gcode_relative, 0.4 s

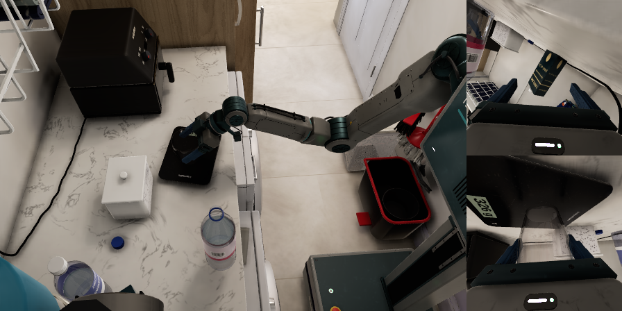R 753 -316 78, 77 7 -64, -10 100 0, 91. L 698 257 74, 84 -53 -7, 45 78 -43, 110. Camera 634 380 987, -3 -58 -81, -100 7 -1

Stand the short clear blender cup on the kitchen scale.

T1 G91 G1 X0.0 Y0.0 Z0.0 A0.0 B0.0 C0.0 S109.9
